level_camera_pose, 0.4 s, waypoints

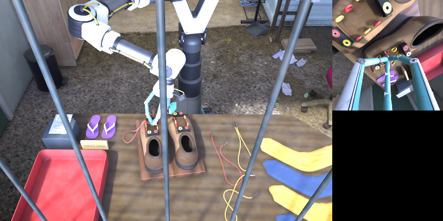R -73 918 817, -30 94 -17, -78 -35 -51, 1, tips 0 -5 198, 8 5 198, -5 2 198. Base. Camera 1835, -1 72 69, 100 2 0
R482730454470594483422465449001t500500500i500500500m500500500 B500500500

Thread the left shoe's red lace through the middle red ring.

R482730454494598482421484441000t500505498i493496497m507497497
